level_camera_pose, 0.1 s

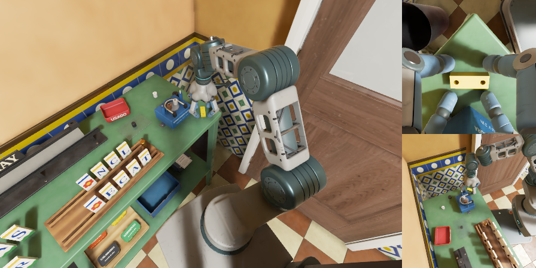R 8 617 577, 0 100 0, -64 0 -77, 56, tips 0 -38 157, 38 0 157, 0 37 157, -38 0 157. Base. Camera 634, 0 81 59, 100 0 0
R502654394500600500436500423056t500500500i500500500m500500500r500500500 B500500500

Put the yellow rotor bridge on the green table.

R502652394500600500436500423054t500503500i495500500m500495500r506500500
